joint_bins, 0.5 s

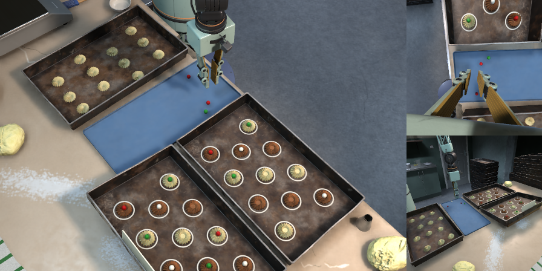R joints 66 36 130 3 12 -27, 268 -526 961, 2 -1 -100, -67 -74 0, 23. Torso joints 222. Base. Camera 534 -1454 2111, -16 52 -84, 95 31 1

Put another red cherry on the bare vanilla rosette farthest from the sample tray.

149 129 156 130 99 105 33 128 128 128 128
